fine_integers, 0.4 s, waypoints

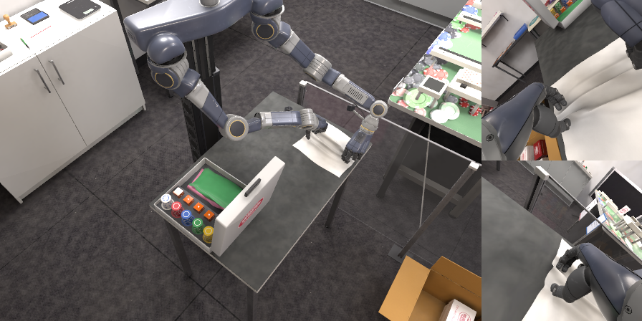R 326 297 16, -1 3 -100, -19 98 3, 31, tips 16 19 124, 23 65 124, 6 65 123, -9 40 65, -21 39 58. L 519 327 15, 0 0 -100, -19 98 0, 26, tips 15 -29 124, 24 -71 125, 6 -68 125, -10 -41 65, -22 -39 59. Base. Camera 1009 -620 1284, -48 36 -80, 62 79 -2
32641,29729,1555,3003,-31188,-511,3074,1601,1903,12412,2304,6455,12440,603,6499,12347,-950,4020,6462,-2118,3906,5798,51905,32693,1509,-3033,31254,-56,2591,1509,-2877,12431,2400,-7098,12549,640,-6838,12524,-957,-4056,6467,-2161,-3889,5908,0,0,0

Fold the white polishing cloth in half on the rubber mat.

32579,29911,1098,3029,-31179,-695,1117,1595,3573,12181,2266,5881,12390,605,5954,12292,-1044,4061,6239,-2085,3993,5630,51849,32841,1156,-3022,31281,-26,2544,1524,-2872,12382,2394,-6925,12529,637,-6813,12505,-963,-4065,6400,-2143,-3890,5922,8,8,1
